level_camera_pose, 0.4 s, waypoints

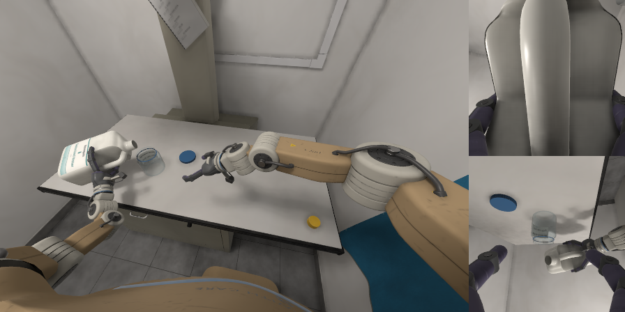R -140 443 362, -69 62 38, -48 0 -87, 92, tips 0 -55 146, 0 54 147. L -562 496 460, -37 -23 90, 10 95 28, 113, tips 0 73 144, 0 -57 149. Camera 1473, 0 73 68, 100 0 0
R465611340431562538452500413092t500500500i500500500 L360624365463477590510595528113t500500500i500500500

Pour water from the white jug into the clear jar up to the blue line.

R465611340431562538451500413092 L360623366464476590501597526096t500454504i500558487
